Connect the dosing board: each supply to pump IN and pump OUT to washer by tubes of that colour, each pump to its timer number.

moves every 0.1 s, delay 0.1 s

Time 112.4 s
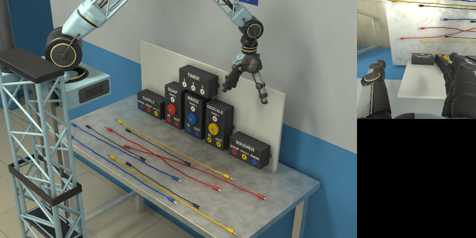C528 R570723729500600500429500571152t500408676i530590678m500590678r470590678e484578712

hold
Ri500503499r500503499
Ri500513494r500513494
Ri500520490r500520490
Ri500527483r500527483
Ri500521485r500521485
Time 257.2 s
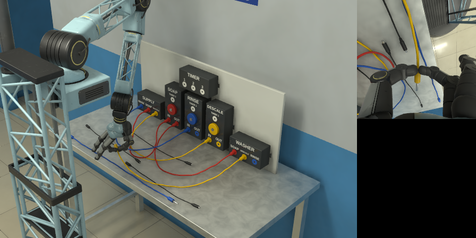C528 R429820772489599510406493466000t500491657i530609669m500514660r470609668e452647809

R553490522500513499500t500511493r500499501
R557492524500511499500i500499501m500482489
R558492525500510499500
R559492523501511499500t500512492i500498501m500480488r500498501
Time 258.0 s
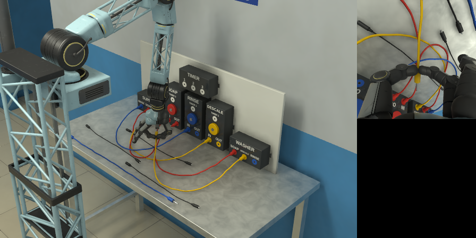C528 R480813788497599513400496508000t500492658i530606670m500514660r470606670e485629778

R561503487500520498500t500514490i500498501m500477485r500498501
R558506479500522499500
R555509472500523499500t500515490i500498501m500475484r500498501
R552510468499523498500
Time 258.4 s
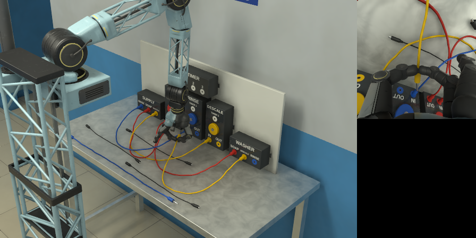C528 R503815782502599512406497534000t500492658i530605671m500514660r470604671e495631766

R551510466499523498500t500516489i500498502m500474483r500498501
R548510470499521499500t500516488m500473482r500498502
R543509476500517499500t500517488i500498501m500472481r500498502
R534508489500512499500
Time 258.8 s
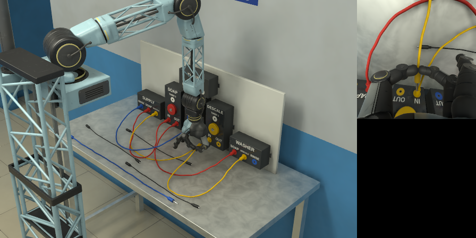C528 R524819769507599510422499562000t500492658i530603673m500514660r470603672e504636752

R525506505500506499500t500518487i500498501m500471480r500498501
R515504512
R507502507t500519486i500498501m500470478r500498501
hold
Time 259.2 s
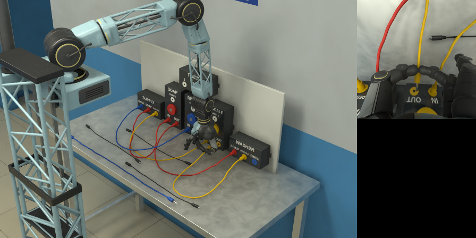C528 R534822770508599509427500568000t500492658i530600674m500514661r470600674e508641747

Rt500519485i500498501m500468477r500498501
hold
Rt500520484i500498501m500467475r500497501
hold
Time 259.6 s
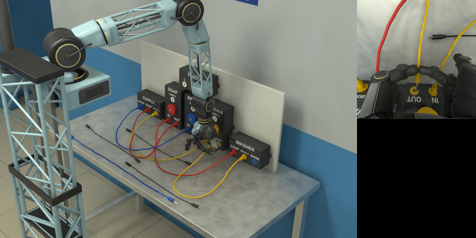C528 R534822770508599509427500568000t500492658i530599675m500514661r470599675e507640747

Rt500521483i500497501m500466474r500498501
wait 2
Ri500499501r500498501
R502502501500501500500
R505505503502502501500
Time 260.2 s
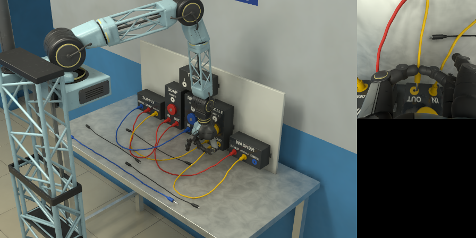C528 R534822770509599509427500568000t500492658i530595676m500514661r470595676e507641748

R507508505504502502500
R508508504505502502500
R507507504504502501500
R507504506
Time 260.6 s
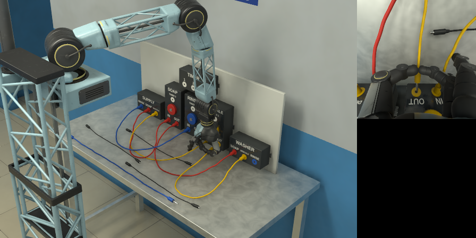C528 R537825772507599514429494571000t500492658i530595676m500514661r470595676e512645739

R505504507
R505504507
R505503505
R503501504
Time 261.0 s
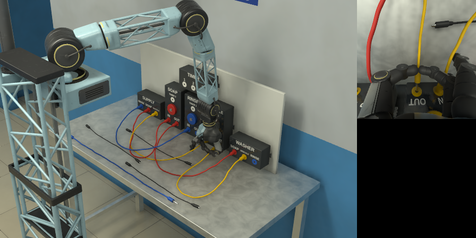C528 R539827775507599515430494571000t500492658i530595676m500514661r470595676e512648739

R502498502501500500500
R501493501501500499500
R502487500502499498500
R501484500502499498500
